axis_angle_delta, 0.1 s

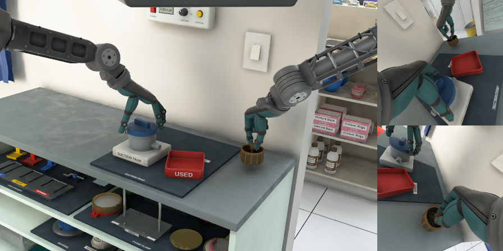R 188 -257 939, 1 0 -100, 100 9 1, 2, tips 15 35 124, 16 58 125, 6 45 63, -10 43 56. L 329 18 958, -1 2 -100, -5 100 2, 96, tips 15 11 123, 21 -103 125, 4 -105 125, -13 -105 122. Base. Camera -750 298 1422, 86 -33 -38, -34 -94 4

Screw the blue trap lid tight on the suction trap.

right position: 0.0 0.0 0.0; rotation: -0.95 -0.23 -0.20 0.1; gripper: 0.0; thumb: 0.2 1.2 -0.4; index: 0.2 -1.2 -0.4; middle: 0.0 0.0 0.1; ring: 0.0 -0.1 0.1
left position: -0.2 -0.4 -0.1; rotation: -0.01 -0.02 1.00 20.0; thumb: 0.0 0.0 0.0; index: 0.0 -0.1 0.0; middle: 0.0 0.0 0.0; ring: 0.0 0.0 0.0
base: 0.0 0.0 0.0
